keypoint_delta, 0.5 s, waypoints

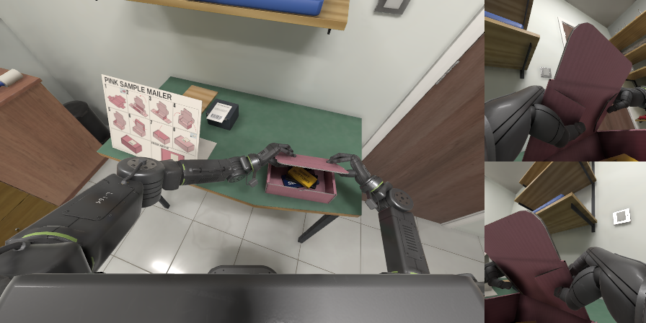R 292 521 343, -78 44 45, 2 -69 72, 1, tips 13 28 103, 18 42 105, 3 42 104, -10 42 101, -23 40 92. L 167 535 373, 91 41 3, -34 78 -52, 14, tips 28 -24 103, 18 -52 108, 3 -48 104, -11 -44 102, -24 -45 92. Base. Head 0 56. Camera 1439, 0 83 56, 100 0 0

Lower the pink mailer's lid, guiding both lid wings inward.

R498503502500497503500503497t503528486i498481491m501493496r501497499l500499500 L450488481484540467505474569t479533498i499476497m500473501r500469500l501471499 B500500500
